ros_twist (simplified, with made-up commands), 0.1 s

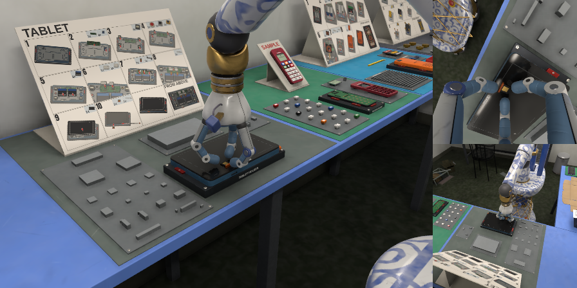R 561 19 37, -2 3 -100, 100 1 -2, 26, tips 0 -21 133, 18 10 133, -18 10 132. Base. Camera 72 498 419, 66 -61 -45, -68 -73 -1

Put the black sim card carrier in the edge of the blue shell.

twist: {linear: {x: 0.002, y: -0.004, z: 0.027}, angular: {x: -0.03, y: -0.29, z: 0.55}}
gripper: {position: 0.030}
thumb: {thumb_x: 0.000, thumb_y: 0.000, thumb_z: 0.000}
index: {index_x: 0.000, index_y: 0.000, index_z: 0.000}
middle: {middle_x: 0.000, middle_y: 0.000, middle_z: 0.000}
cmd_vel: {linear: {x: 0.000, y: 0.000}, angular: {z: 0.00}}
